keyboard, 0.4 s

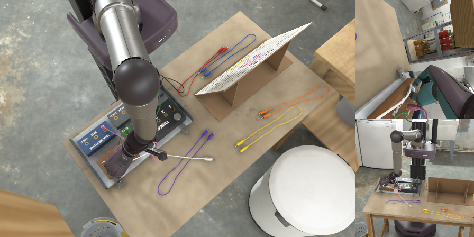R -284 1103 270, -48 86 19, -43 -5 -90, 1, tips 13 34 124, 16 56 125, 6 44 67, -9 40 59, -21 40 54. Base. Camera 1149, -5 92 38, 100 5 0

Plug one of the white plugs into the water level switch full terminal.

> z2 thumb -2 -11 2 index -1 10 3 little -1 0 0
